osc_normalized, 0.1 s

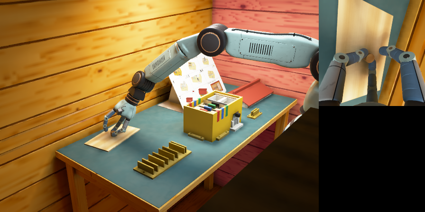R 770 59 29, 46 34 -82, 84 -45 29, 25, tips 0 -17 148, 22 13 147, -15 10 148. Base. Camera 71 1117 663, 38 -84 -39, -92 -40 -3

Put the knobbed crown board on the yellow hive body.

[0.000, 0.000, 0.000, 0.000, 0.000, 0.000, 0.86, 0.000, 0.000, 0.000, 0.000, 0.000, 0.000, 0.000, 0.000, 0.000, 0.000, 0.000, 0.000]
